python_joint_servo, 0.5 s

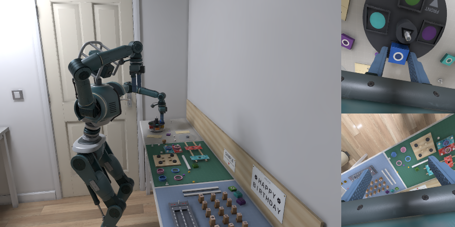R joints -9 140 45 95 -36 106 -142, 332 -252 1313, 0 0 -100, 0 100 0, 110. L joints 55 87 -68 97 87 -78 25, 373 507 895, 0 0 -100, -25 97 0, 40. Torso joints 407. Base. Camera 623 -1574 1551, -8 96 -27, 100 8 0
right.servo_j([-0.154, 2.440, 0.788, 1.658, -0.620, 1.851, -2.473])
right.gripper.move(0.110)
left.servo_j([0.959, 1.521, -1.181, 1.695, 1.514, -1.358, 0.429])
left.gripper.move(0.040)
torso.move(0.407)
base.move(0.000, 0.000, 0.000)

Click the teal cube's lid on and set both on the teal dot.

left.servo_j([0.985, 1.537, -1.149, 1.691, 1.532, -1.414, 0.400])
left.gripper.move(0.043)
